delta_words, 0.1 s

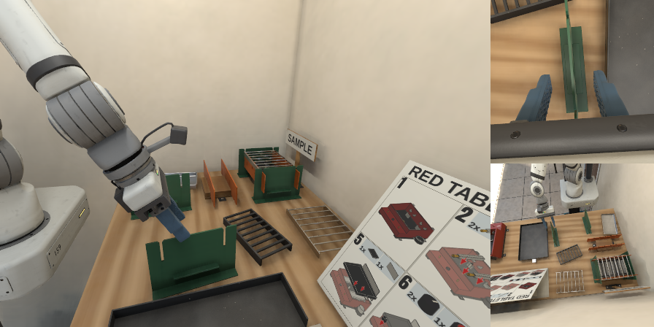R -108 263 349, 44 88 17, 38 0 -93, 46. Camera 1258, 2 37 93, 100 -4 0

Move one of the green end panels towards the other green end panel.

R right 7 up 1 away 3 tipaway 0
